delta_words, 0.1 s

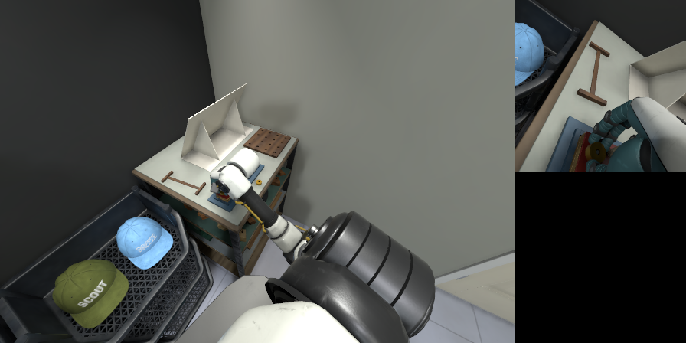R -126 535 411, 0 100 0, -80 0 60, 15, tips 14 32 124, 24 62 125, 6 62 124, -10 40 62, -21 40 56. Base. Head -46 45. Camera 603, 1 72 70, 100 -1 0

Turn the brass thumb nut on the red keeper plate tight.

R up 1 cw 19 close 15t504520493i497488496m500491496r500500498l500500498 B500500500
